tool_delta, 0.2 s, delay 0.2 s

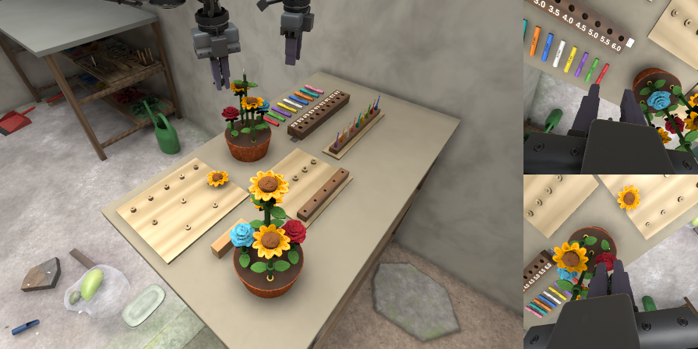R -100 333 641, 3 100 -2, -95 2 -32, 9. L 83 348 812, 0 100 0, -39 0 -92, 30. Base. Camera 601, -1 71 70, 100 2 0

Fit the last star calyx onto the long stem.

R491455472498497510497 L500500500 B500500500
